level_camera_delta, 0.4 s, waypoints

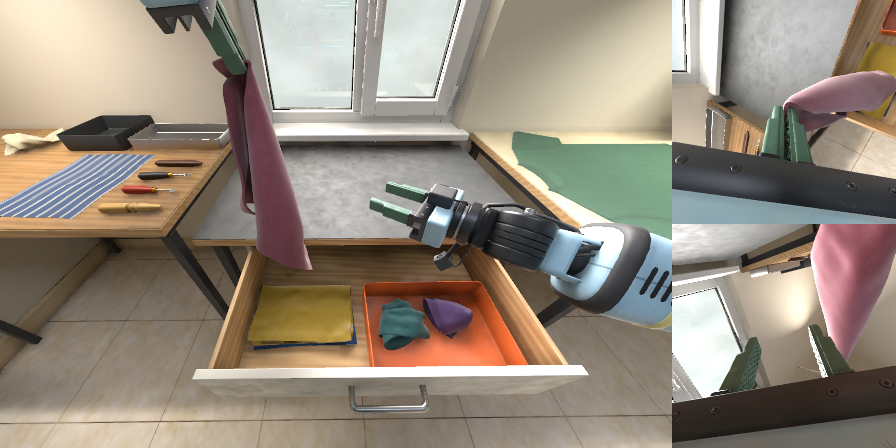R 91 247 341, -81 6 58, -58 0 -81, 55. L -130 42 356, 8 83 55, 1 55 -83, 3. Base. Head 0 43. Camera 612, 0 68 73, 100 0 0

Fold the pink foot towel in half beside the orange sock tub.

R501500500499500501500 L499514495491485490497 B501500500
